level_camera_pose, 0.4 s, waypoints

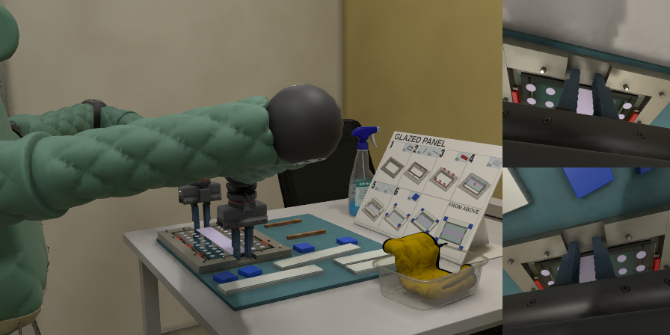R -34 444 1303, -2 100 4, -90 0 -44, 18. L -151 445 1544, 2 100 -5, 90 0 44, 18. Camera 476, -1 18 98, 100 3 0
R492611576498600504410500456018 L462611636502600495590500544018

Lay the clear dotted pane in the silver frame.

R491611576497600506410500456018 L462611636503600493590500544018
